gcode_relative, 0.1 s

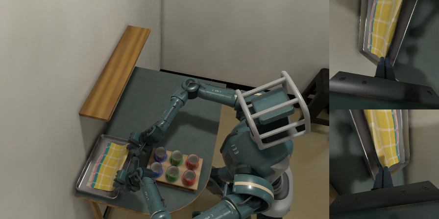R 588 16 817, 64 0 -77, 77 1 64, 2. L 582 217 819, 64 0 -77, -77 -1 -64, 2. Base. Camera 259 713 2064, 14 -61 -78, -97 -25 2

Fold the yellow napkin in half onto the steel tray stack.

T1 G91 G1 X-1.2 Y-0.2 Z-0.7 A0.0 B0.0 C0.0 S0.0
T2 G91 G1 X-1.0 Y0.0 Z0.1 A0.0 B0.0 C0.0 S6.0
